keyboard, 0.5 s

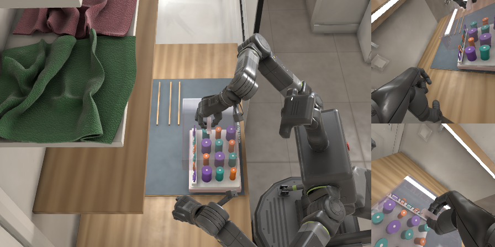R 43 1249 821, 0 100 0, -100 0 2, 11, tips 15 34 124, 24 60 125, 6 60 125, -10 42 56, -22 42 51. L -23 1303 509, 0 100 0, 70 0 -72, 27, tips 16 -18 107, 16 -76 108, 6 -43 74, -10 -40 66, -21 -39 60. Base. Camera 2328, -3 83 55, 100 3 0

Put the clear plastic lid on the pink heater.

R> d17 f2 s24 x11
